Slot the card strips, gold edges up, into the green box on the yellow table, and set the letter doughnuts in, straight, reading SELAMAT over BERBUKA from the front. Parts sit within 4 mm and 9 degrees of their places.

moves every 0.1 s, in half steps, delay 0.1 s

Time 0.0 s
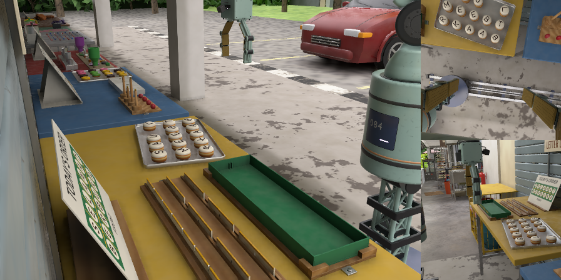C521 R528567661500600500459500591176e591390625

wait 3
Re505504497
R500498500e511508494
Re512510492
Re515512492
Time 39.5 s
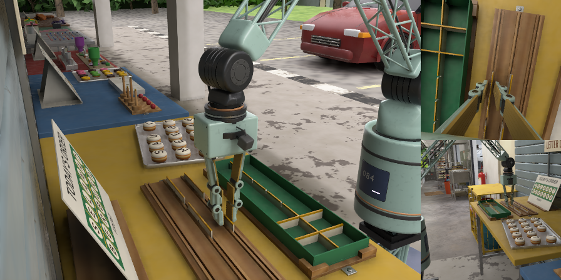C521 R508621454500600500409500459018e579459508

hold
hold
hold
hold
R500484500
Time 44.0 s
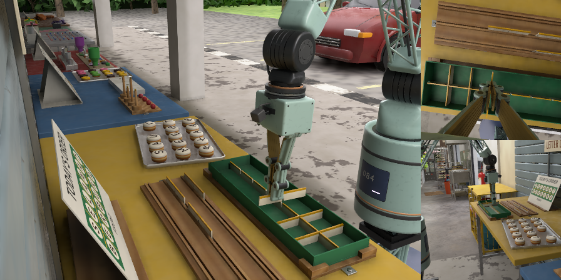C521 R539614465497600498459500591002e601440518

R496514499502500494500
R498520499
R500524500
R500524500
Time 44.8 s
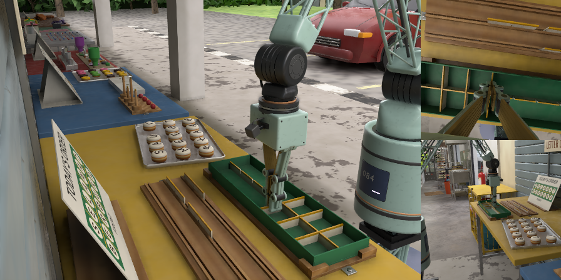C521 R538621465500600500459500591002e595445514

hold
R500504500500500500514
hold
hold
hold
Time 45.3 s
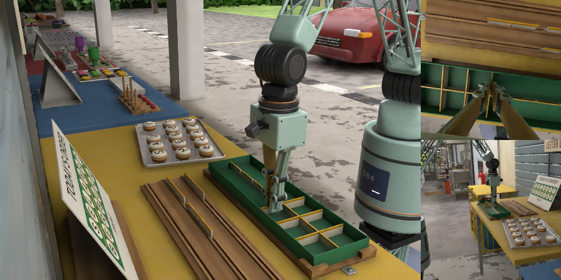C521 R538621465500600500459500591014e595445514

hold
hold
hold
hold
R500486500
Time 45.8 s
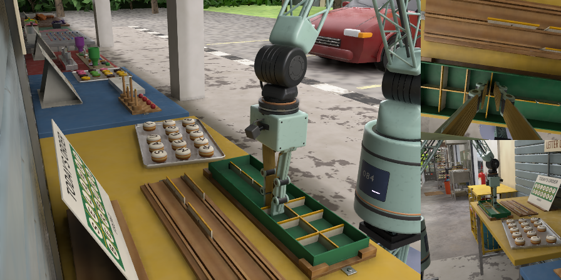C521 R538621465501600500459500591020e595445514

R500470500
R497456500500504500500
R493452499500508500500
R483458498500514500500
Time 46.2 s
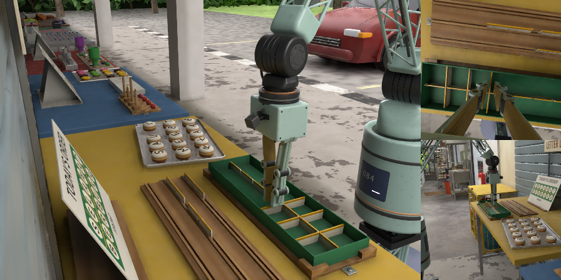C521 R538614465500600500461500592020e597443516

R474472496500524500500
R466490494501532498500
R461496496500536500500
R459500496500538500500
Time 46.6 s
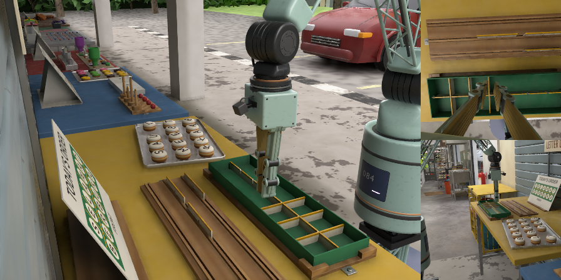C521 R532609464500600500479500598020e597442519

R459500496500538500500
R458502493502538501500
R458502493500538503500
R460502494499538502500
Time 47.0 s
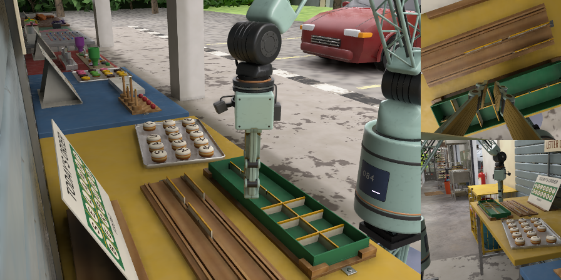C521 R523609463501600500509500600020e592445518

R460500497499538502500
R457500494500538503500
R459500496500538503500
R460500494499538502500
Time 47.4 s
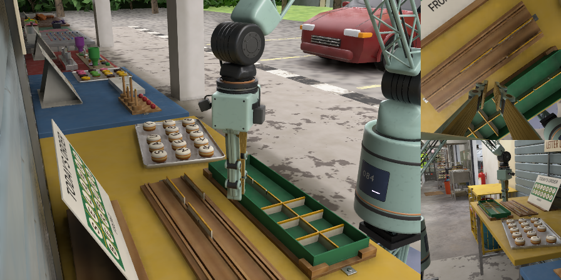C521 R514609462501600500538500593020e587449517

R460500494499538502500
R460504494500538503500
R459504496500538503500
R457506494499538502500
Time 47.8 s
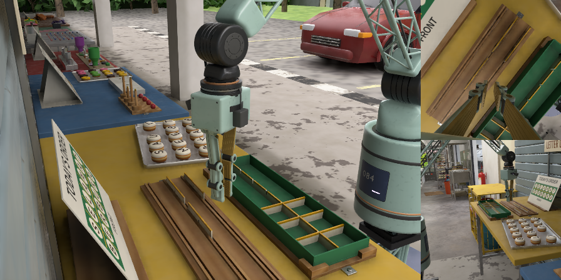C521 R505609461500600500563500578020e582453516

R459512496499538502500
R460516494499538502500
R461514493500536503500
R464514495500532503500
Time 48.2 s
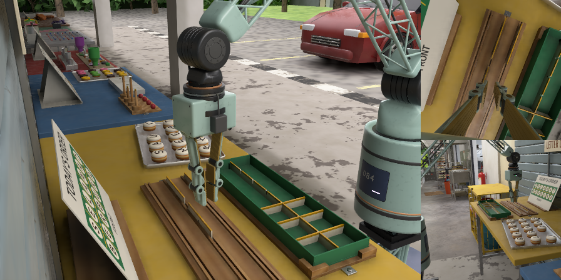C521 R496611459501600500583500556020e576458515

R471510496499526502500
R484506500499516502500
R493506499
hold
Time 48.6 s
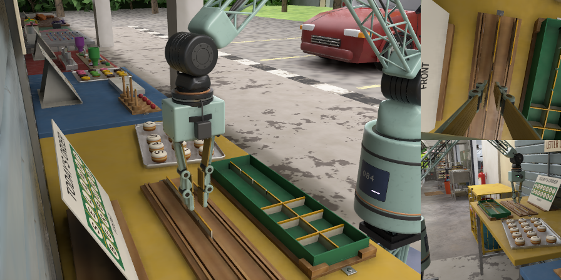C521 R491614459501600500591500541020e572463513

hold
R500500500
hold
hold
hold
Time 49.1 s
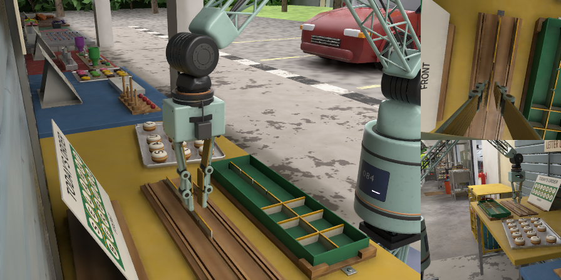C521 R490614459500600500591500542020e572463513

R499510502500502500500
R497520503
R497526500
R497524500
R500520500
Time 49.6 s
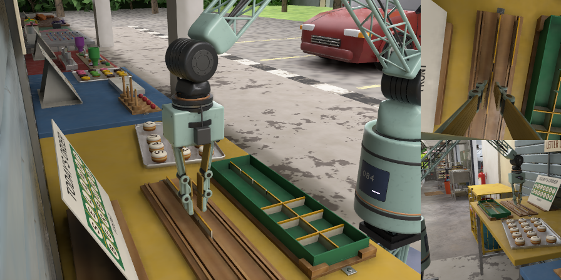C521 R490617459500600500591500541020e570464513

R500514500
R500506500500500500500
R500504500
R500502500500500500480
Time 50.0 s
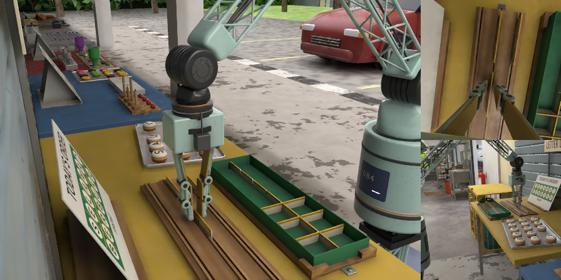C521 R490621459500600500591500541020e569466512

R500500500
hold
hold
hold
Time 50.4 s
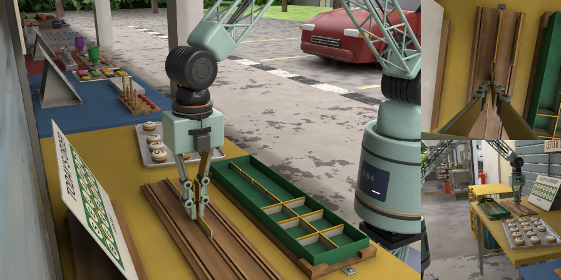C521 R490621459500600500591500541002e569466512

hold
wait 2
R500484500
R500468500
R503450500500498500500
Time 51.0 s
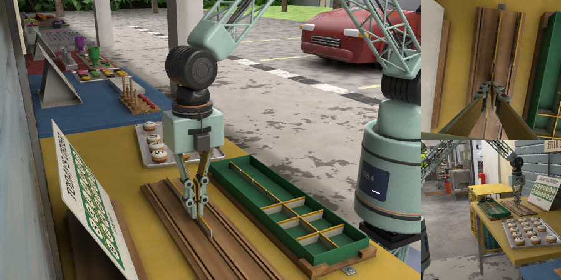C521 R490620459500600500591500541001e569465512

R506446502501494498500
R515452507501484498500
R524470513503476500500
R531486516503468500500
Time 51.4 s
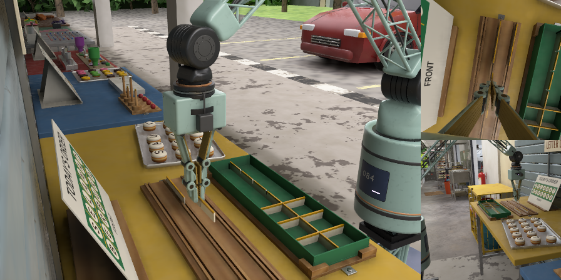C521 R492609460500600500589500546001e574460515

R532494518503464500500
R534500519503462500500
R535500520503462500500
R537500519503462500500
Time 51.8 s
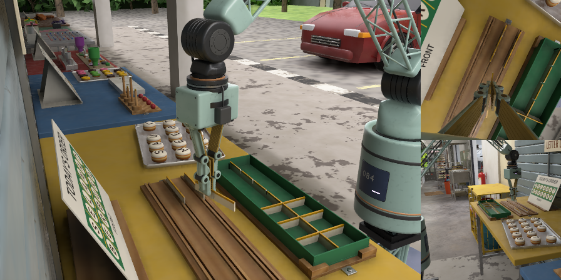C521 R499607463498600501573500568001e579454517

R537500519501462498500
R535498517501462498500
R535500517502462501500
R535500517502464501500
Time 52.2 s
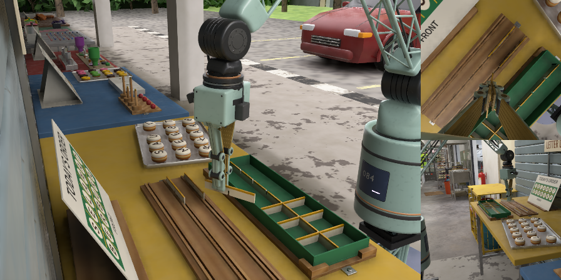C521 R506607468497600501550500587001e584449520

R535498520503462500500
R535500520501462498500
R535498517500462500500
R537500519502462501500
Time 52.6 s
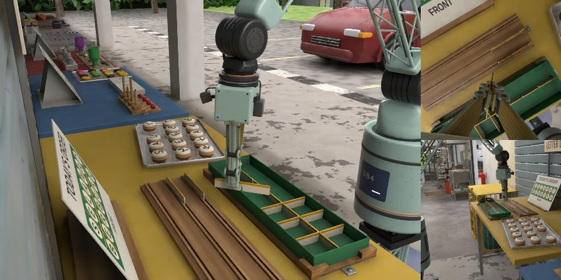C521 R514607472495600501523500597001e590444522

R535500520503462500500
R534500519501464498500
R534500519500464500500
R535500517500462500500
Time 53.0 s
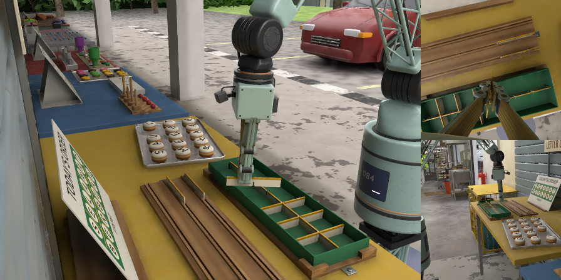C521 R522607476494600500494500600001e595440525

R537502519500462500500
R531506516500468500500
R525508514500474500500
R515508507501484498500
